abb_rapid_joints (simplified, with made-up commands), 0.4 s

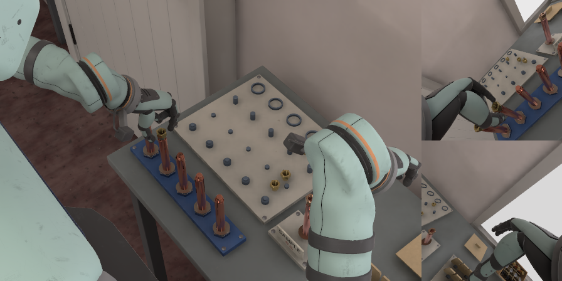R joints 31 13 -18 121 62 -142 86, 448 -130 269, 0 0 -100, 100 0 0, 81, tips 13 -10 103, 18 89 104, 3 90 105. L joints 14 65 -48 130 38 -78 92, 347 256 119, 0 -1 -100, -100 -1 0, 16, tips 13 -19 104, 13 -59 106, 5 -36 62. Torso joints 377. Base. Camera 2 -404 998, 35 52 -78, 80 -60 -4
T_ROB_R: MoveAbsJ [30.9,13.1,-18.2,120.6,61.9,-141.6,85.7], v10, fine, tool0;
T_ROB_R: g_MoveTo 80.6;
T_ROB_R: Set_thumb [12.6,-10.3,103.3];
T_ROB_R: Set_index [17.8,89.0,104.3];
T_ROB_R: Set_middle [3.4,89.6,105.3];
T_ROB_L: MoveAbsJ [14.2,65.1,-47.5,130.1,37.6,-78.3,92.4], v10, fine, tool0;
T_ROB_L: g_MoveTo 16.1;
T_ROB_L: Set_thumb [12.9,-19.1,104.4];
T_ROB_L: Set_index [13.0,-59.3,105.7];
T_ROB_L: Set_middle [5.4,-36.3,62.2];
Set_torso [377.2];
Set_base [0.0,0.0,0.0];

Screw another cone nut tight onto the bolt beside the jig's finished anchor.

T_ROB_R: MoveAbsJ [30.9,13.0,-18.2,120.7,61.8,-141.7,85.8], v10, fine, tool0;
T_ROB_L: MoveAbsJ [10.2,46.5,-39.8,128.7,44.4,-119.4,124.3], v200, fine, tool0;
T_ROB_L: g_MoveTo 16.3;
T_ROB_L: Set_thumb [12.8,-19.2,104.4];
T_ROB_L: Set_index [13.0,-59.8,105.7];
T_ROB_L: Set_middle [5.4,-36.2,62.4];
